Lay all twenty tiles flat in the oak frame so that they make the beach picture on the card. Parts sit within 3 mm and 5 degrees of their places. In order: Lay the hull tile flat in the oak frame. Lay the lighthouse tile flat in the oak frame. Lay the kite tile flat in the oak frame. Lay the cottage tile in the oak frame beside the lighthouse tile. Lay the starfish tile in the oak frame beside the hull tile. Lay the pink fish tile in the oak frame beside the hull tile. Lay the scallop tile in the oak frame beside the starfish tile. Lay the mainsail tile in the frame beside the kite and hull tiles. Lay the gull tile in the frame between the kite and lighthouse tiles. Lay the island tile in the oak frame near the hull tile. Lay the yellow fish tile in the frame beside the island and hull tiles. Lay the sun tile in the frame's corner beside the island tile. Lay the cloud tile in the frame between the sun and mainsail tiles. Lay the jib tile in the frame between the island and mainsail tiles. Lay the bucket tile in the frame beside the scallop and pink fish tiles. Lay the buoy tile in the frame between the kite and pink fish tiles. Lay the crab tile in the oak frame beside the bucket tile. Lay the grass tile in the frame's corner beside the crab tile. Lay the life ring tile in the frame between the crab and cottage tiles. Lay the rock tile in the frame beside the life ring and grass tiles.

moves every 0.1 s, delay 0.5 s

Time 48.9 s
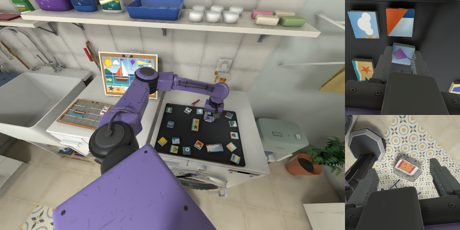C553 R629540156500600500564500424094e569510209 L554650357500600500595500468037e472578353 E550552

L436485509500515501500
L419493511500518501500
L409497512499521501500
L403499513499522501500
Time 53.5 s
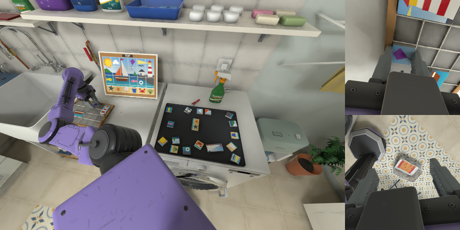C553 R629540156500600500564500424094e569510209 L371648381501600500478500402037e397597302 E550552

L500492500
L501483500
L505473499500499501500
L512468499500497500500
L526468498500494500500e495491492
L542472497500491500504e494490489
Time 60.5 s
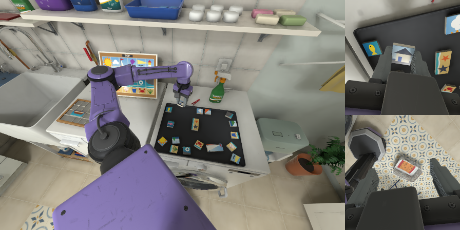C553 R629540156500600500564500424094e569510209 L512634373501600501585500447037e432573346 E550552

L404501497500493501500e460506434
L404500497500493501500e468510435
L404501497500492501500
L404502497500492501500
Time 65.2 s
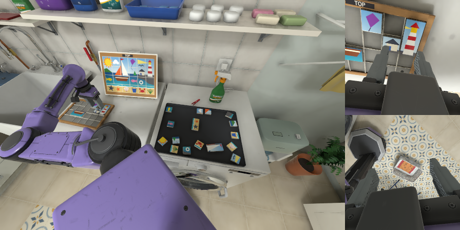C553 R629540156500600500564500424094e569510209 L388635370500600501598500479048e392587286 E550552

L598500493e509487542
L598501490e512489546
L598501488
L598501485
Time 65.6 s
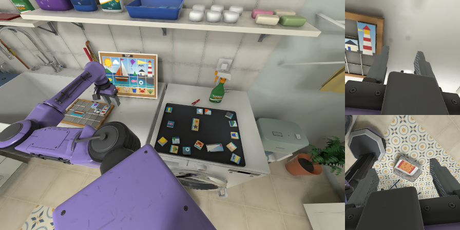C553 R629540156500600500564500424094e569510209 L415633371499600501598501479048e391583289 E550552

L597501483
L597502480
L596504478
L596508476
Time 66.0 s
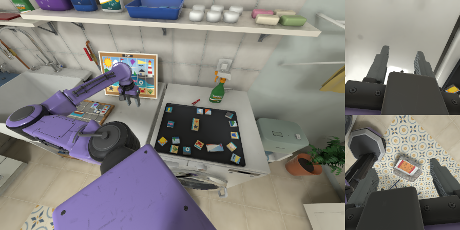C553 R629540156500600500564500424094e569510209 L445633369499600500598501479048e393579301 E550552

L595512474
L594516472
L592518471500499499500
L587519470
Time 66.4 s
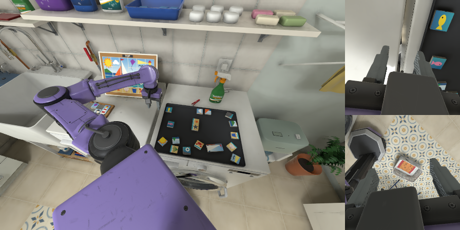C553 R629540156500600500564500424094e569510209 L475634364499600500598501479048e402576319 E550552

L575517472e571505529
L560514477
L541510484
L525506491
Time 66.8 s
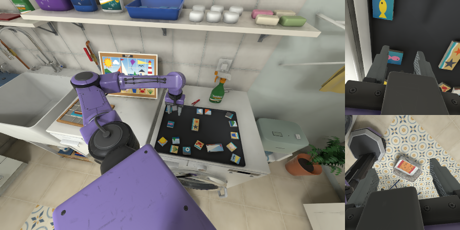C553 R629540156500600500564500424094e569510209 L505638356499600500598501479048e420575339 E550552

L513503496
hold
L502500499
hold
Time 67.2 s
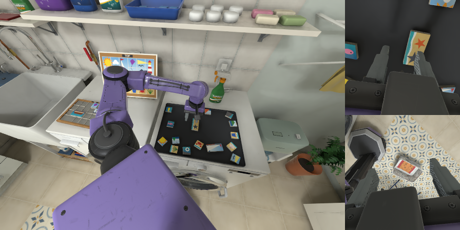C553 R629540156500600500564500424094e569510209 L525642349499600500598501479048e443575350 E550552

hold
L500502500
L500505500
L500510500
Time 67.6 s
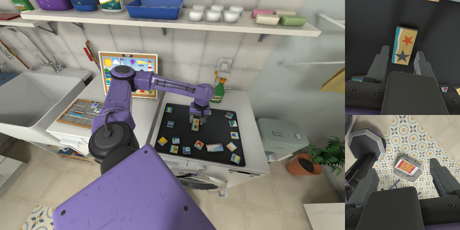C553 R629540156500600500564500424094e569510209 L532644347500600500598500479048e449576352 E550552

L501513500
L501513500
L500511500
L500508500
L500506500
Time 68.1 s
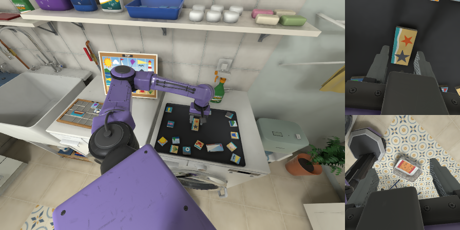C553 R629540156500600500564500424094e569510209 L532645347500600500598500479048e449576352 E550552

L500504500
L500503500
hold
hold
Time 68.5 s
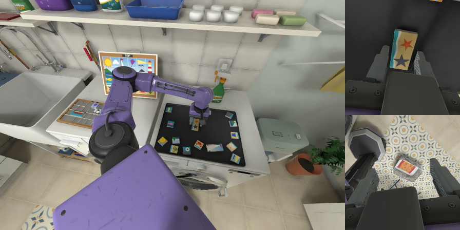C553 R629540156500600500564500424094e569510209 L532648347500600500598500479048e450577352 E550552

hold
L500500500500500500460
L500500500500500500460
L500500500500500500463
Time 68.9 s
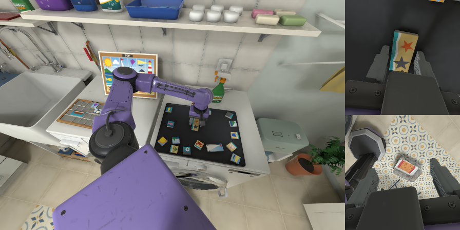C553 R629540156500600500564500424094e569510209 L532650347500600500598500479048e450577352 E550552

hold
hold
hold
hold
hold
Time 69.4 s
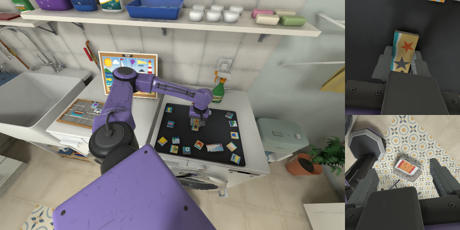C553 R629540156500600500564500424094e569510209 L532650347500600500598500479037e450577352 E550552

L500491500
L500481500
L499470500500501500500
L496464500
L487464502500503500500e483491497
L475468505500506500500e471495493
L455477510500510500500
L437485514500514501500
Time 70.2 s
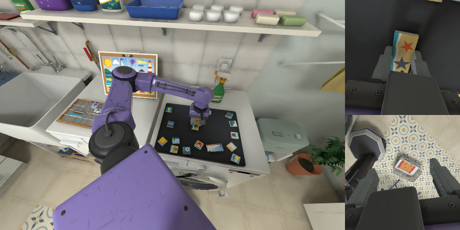C553 R629540156500600500564500424094e569510209 L532648347500600500598500479037e450577352 E550552

L421492517500518501500
L411496518499521501500
L405499519499522501500
L403501519500522501500e426505434
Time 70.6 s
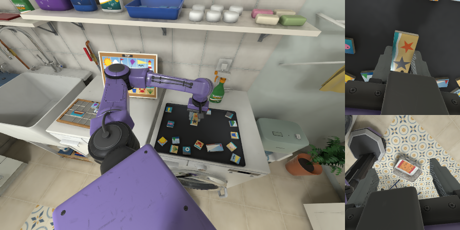C553 R629540156500600500564500424094e569510209 L528636347501600500597500475037e445574351 E550552

L402501519500522501500
L402501520500522501500
L401500520500523501500
L401500520500523501500
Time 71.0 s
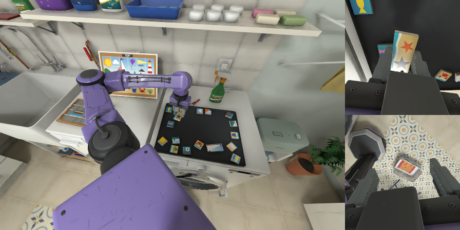C553 R629539156500600500564500424094e569510209 L504633353501600500591499457037e424574342 E550552

L401501520500523501500
L401501519500523501500e484519445
L401501517500523501500e490521453
L400501515500523501500e495524461
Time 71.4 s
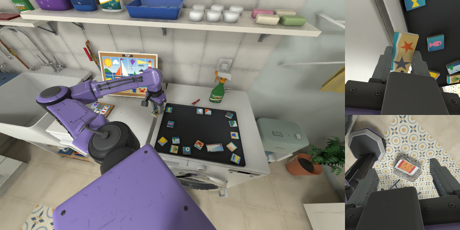C553 R629540156500600500564500424094e569510209 L474633359501600500578499437037e402576320 E550552

L400501512500523501500
L399501509500523501500
L399502505500523502500e502520482
L399502501500523502500e504522489
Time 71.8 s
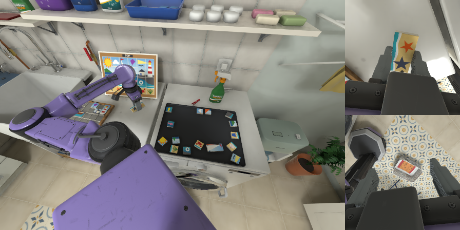C553 R629540156500600500564500424094e569510209 L444633365501600500560499420037e393581300 E550552

L400505496500523501500e506524494
L400508491500523501500e507524499
L401513486500523501500e508523504
L402517481501523501500e508521508
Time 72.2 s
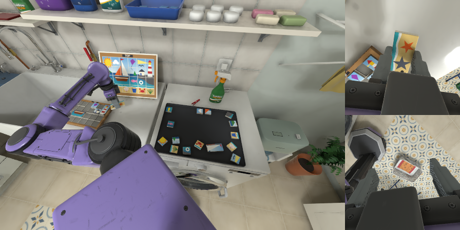C553 R629540156500600500564500424094e569510209 L413633369501600500538499408037e392588289 E550552

L405519476500523501500e508516512
L411520473500522501500e506509516
L424518474500519502500e503501517
L439515477500515502500e501496515
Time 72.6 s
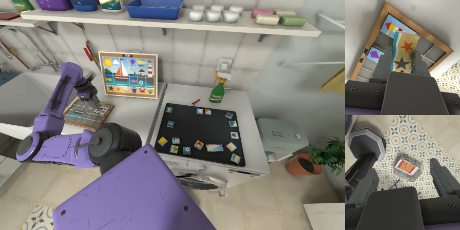C553 R629540156500600500564500424094e569510209 L382634368501600500515500401037e394595287 E550552

L458510484500510502500
L475506489500506502500
L487503495
L494501497500502501500
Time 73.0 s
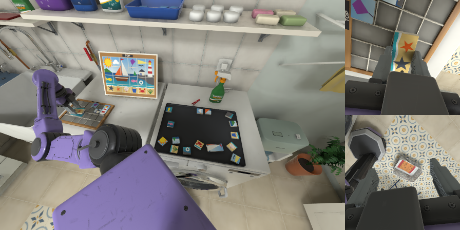C553 R629540156500600500564500424094e569510209 L353640361502600500490500400037e396600291 E550552

hold
hold
hold
hold
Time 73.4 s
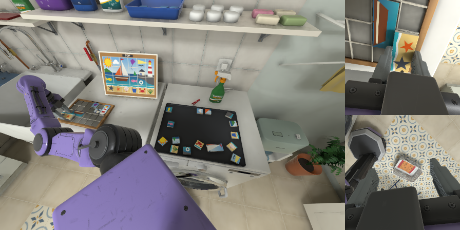C553 R629540156500600500564500424094e569510209 L340643356501600500479500402037e396598295 E550552

L500501500
L500503500
L500506500
L500508500
L500508500
L500506500
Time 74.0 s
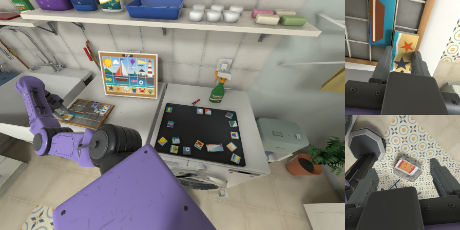C553 R629540156500600500564500424094e569510209 L339644356500600500478500402037e396598295 E550552

L500504500
hold
hold
L500500500500499500510
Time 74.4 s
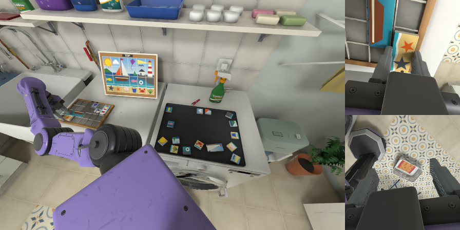C553 R629540156500600500564500424094e569510209 L339645356500600500478500402037e396598295 E550552

L500500500500499500507
hold
L500500500500500500500
hold
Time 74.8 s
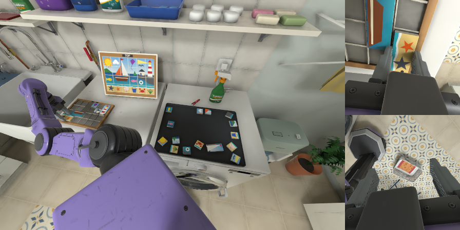C553 R629540156500600500564500424094e569510209 L339647356500600500478500402037e396599295 E550552

hold
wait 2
L500492500
L501484500
L505475502e498495499
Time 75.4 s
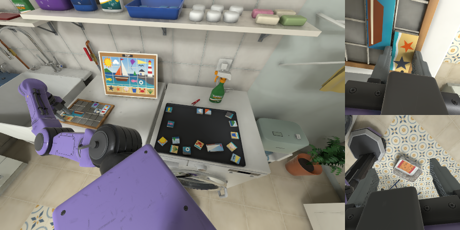C553 R629540156500600500564500424094e569510209 L339647356500600500479500402044e396599295 E550552

L511471504
L524471509
L538474515500500500504
L556481521500499501500e499504487
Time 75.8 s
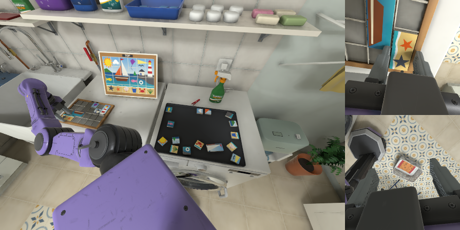C553 R629540156500600500564500424094e569510209 L339646356500600500479500402044e396599295 E550552

L571488524e500506486
L582494524e500505487
L588498522500500500500e498499489
L591500517500500501500e498497491
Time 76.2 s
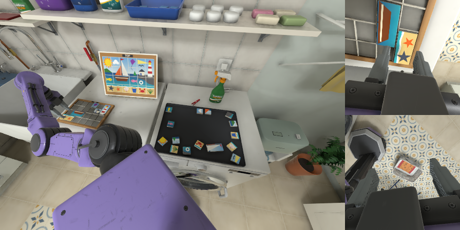C553 R629540156500600500564500424094e569510209 L343637358500600500479500402044e396597294 E550552

L592501513500500501500e497494494
L593501507500500501500e497492498
L593501502500500501500e496488501
L593501497500500502500e496486505
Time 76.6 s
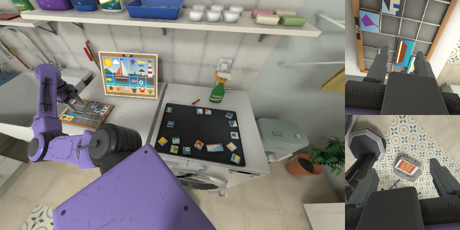C553 R629540156500600500564500424094e569510209 L364633365498600501480500402048e395599290 E550552

L593501492500500502500e496484509
L593501488500501502500e497483516
L592501484500501503500e499481524
L591501480501501503500
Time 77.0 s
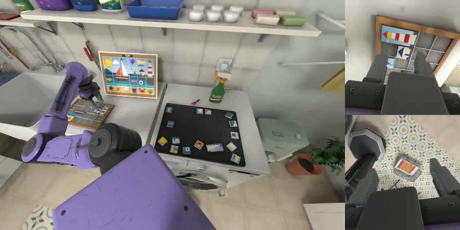C553 R629540156500600500564500424094e569510209 L392633370495600501480500402048e395597287 E550552

L590502477501501503500
L590505475501500503500
L589508473500501503500
L589512472500501503500
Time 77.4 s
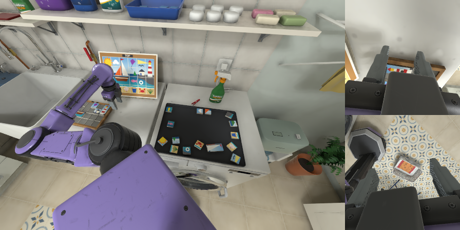C553 R629540156500600500564500424094e569510209 L421633368491600502479500402048e393593290 E550552

L588516472500501503500
L586518472500501503500
L582518472500501503500
L570517475501500503500
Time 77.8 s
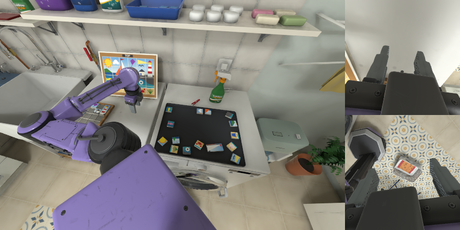C553 R629540156500600500564500424094e569510209 L445633362487599504479501402048e394586300 E550552

L557514480501500502500
L539510486
L524505491500500500500
L512503496
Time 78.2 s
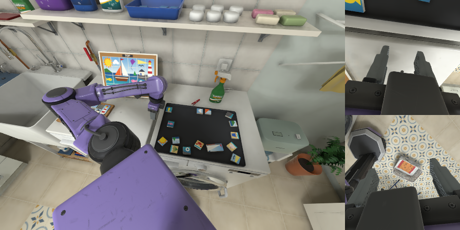C553 R629540156500600500564500424094e569510209 L472638354483598504478500402048e404579322 E550552

L505501498
hold
hold
L501502500
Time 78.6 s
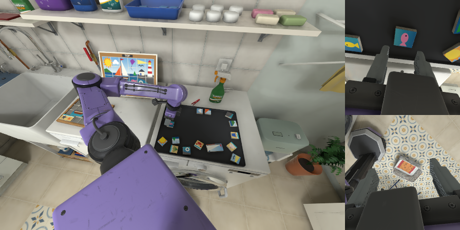C553 R629540156500600500564500424094e569510209 L493643347480598505477500403048e420576339 E550552

L501506501
L500510501500499500500
L500513501
L500513501
L500511500
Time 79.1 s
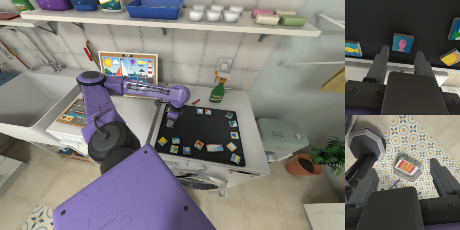C553 R629540156500600500564500424094e569510209 L495643347480598505478500403048e423575341 E550552

L500509500
L500506500
L500504500
hold
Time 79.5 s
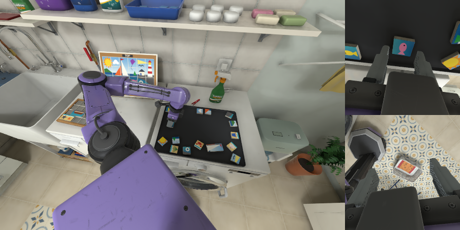C553 R629540156500600500564500424094e569510209 L495646347480598505478500402048e424575342 E550552

L500501500
hold
L500500500500500500460
L500500500500500500460
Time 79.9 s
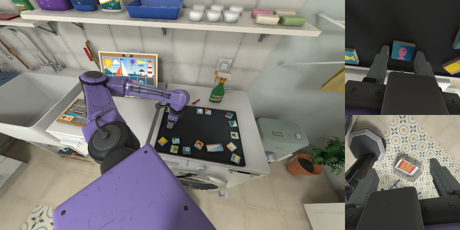C553 R629540156500600500564500424094e569510209 L495649347480598504478500402048e425576342 E550552

L500500500500500500460
L500500500500500500490
L500500500500500500490
L500500500500500500490
hold
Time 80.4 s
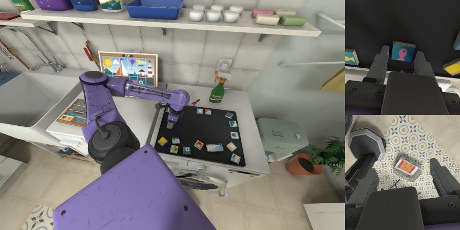C553 R629540156500600500564500424094e569510209 L495649347480598505478500402046e425576342 E550552

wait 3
L500491500
L500482500
L499471500500499500500
L497465500500497500500
L489465502500492500500
L479469504500484500500
L462478508500472501500
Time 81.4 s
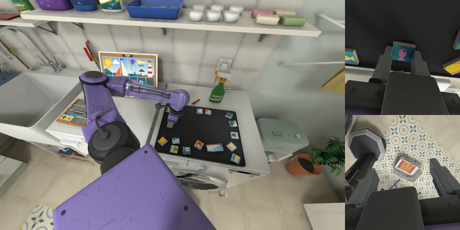C553 R629540156500600500564500424094e569510209 L495649347480598504478500402037e425576342 E550552

L447486511500461501500
L433493513499451501500
L425497514499445501500
L420499514499441501500
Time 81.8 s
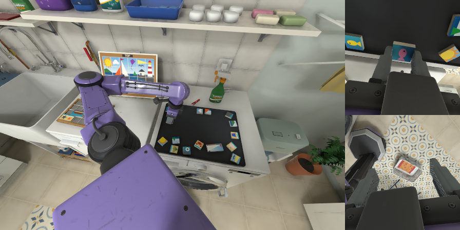C553 R629540156500600500564500424094e569510209 L494639347480598504481500402037e422575340 E550552

L418501513500440501500
L416501512500440501500
L416500512500440501500
L415500511500440501500
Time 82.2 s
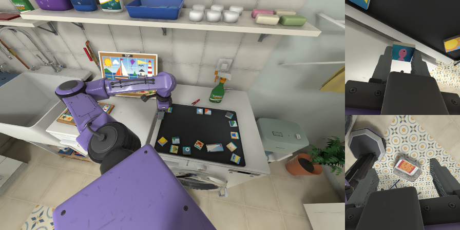C553 R629540156500600500564500424094e569510209 L478633351481598495524500403037e410578330 E550552

L414500511500440501500e486497451
L414501510500441501500e490496458
L414502509500441501500e493497464
L414504507500441501500e495495469
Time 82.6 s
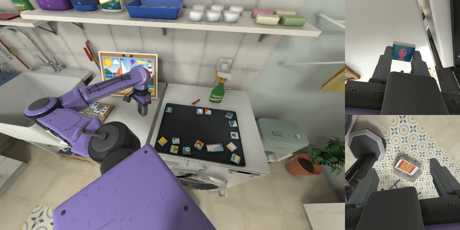C553 R629540156500600500564500424094e569510209 L453633355488598484577499436037e397580311 E550552

L414507506500441501500e497498476
L414511505500442501500e498499482
L414515504500442501500e499502490
L415517503500443501500e500505494
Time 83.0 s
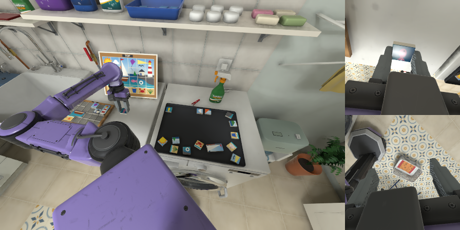C553 R629540156500600500564500424094e569510209 L430633358498598480599499488037e392579295 E550552

L418518502500445501500e501506498
L429517501501453501500e501507502
L443514500501462501500e501506504
L461509500500474502500
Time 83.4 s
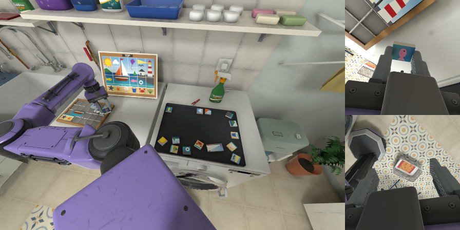C553 R629539156500600500564500424094e569510209 L400635360512598482583500556037e391577286 E550552

L476506499500484502500
L488503500500492501500
L495501500
hold
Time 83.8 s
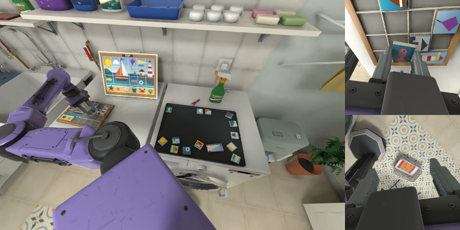C553 R629540156500600500564500424094e569510209 L376641361520598491540500592037e391579286 E550552

hold
hold
L501503500
L501507500
